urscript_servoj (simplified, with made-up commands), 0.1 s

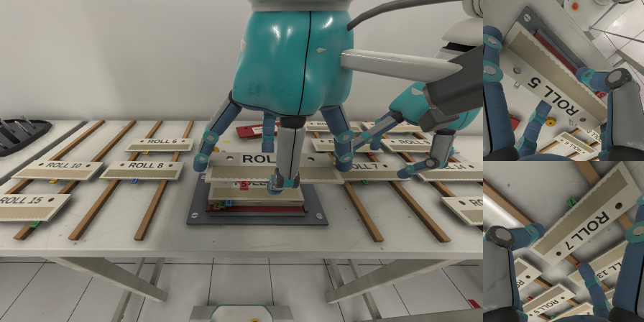R joints 87 65 -105 122 -97 60 -107, 369 -258 47, -1 0 -100, 100 1 -1, 56, tips 0 -35 123, 93 0 111, 0 35 123, -93 0 111. L joints 81 15 -74 109 -100 92 -72, 288 -33 108, 0 -1 -100, -100 1 0, 42, tips 0 27 123, 79 0 120, 0 -28 123, -79 0 120. Torso joints 485. Base. Head 0 43. Camera 159 0 234, 73 0 -68, 0 -100 0
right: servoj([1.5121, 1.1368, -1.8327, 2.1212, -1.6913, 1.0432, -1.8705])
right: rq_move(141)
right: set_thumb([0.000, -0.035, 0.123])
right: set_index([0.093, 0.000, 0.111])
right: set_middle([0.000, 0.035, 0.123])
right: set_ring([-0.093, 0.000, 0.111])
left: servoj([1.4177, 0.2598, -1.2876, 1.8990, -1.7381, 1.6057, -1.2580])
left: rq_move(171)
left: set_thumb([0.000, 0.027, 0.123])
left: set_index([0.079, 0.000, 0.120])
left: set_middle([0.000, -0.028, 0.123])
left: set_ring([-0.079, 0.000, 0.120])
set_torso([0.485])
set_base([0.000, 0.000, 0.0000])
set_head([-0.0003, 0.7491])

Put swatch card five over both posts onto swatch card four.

right: servoj([1.5123, 1.1359, -1.8326, 2.1205, -1.6909, 1.0435, -1.8704])
right: rq_move(140)
right: set_index([0.097, 0.000, 0.108])
right: set_ring([-0.097, 0.000, 0.108])
left: servoj([1.4147, 0.2770, -1.2869, 1.8861, -1.7369, 1.6008, -1.2877])
left: rq_move(200)
left: set_thumb([0.000, 0.020, 0.121])
left: set_middle([0.000, -0.019, 0.121])
